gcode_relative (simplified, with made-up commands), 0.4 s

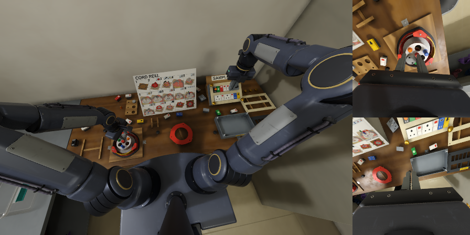R 439 -381 1117, 0 0 -100, -17 -98 0, 3. L 336 249 936, 1 0 -100, -88 48 -1, 27. Base. Camera 38 -11 1587, 49 -8 -87, -16 -99 0

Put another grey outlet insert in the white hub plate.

T1 G91 G1 X0.0 Y0.0 Z0.0 A0.0 B0.0 C0.0 S6.7
T2 G91 G1 X-22.2 Y1.9 Z-13.4 A-0.2 B0.2 C-1.8 S23.1
